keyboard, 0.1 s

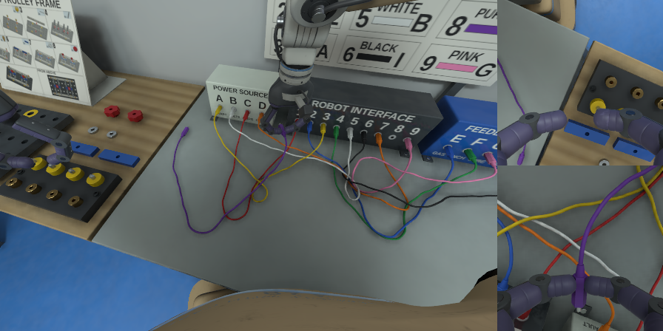R 87 337 355, 0 100 1, -99 0 -17, 6, tips 0 -11 130, 0 11 131. L -322 239 180, 0 100 0, -98 0 -17, 22, tips 0 20 130, 0 -19 131. Base. Camera 414, 0 80 60, 100 0 0

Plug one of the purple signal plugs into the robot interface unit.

R> a1 x6 L> a1 B 1 -6 -1.5
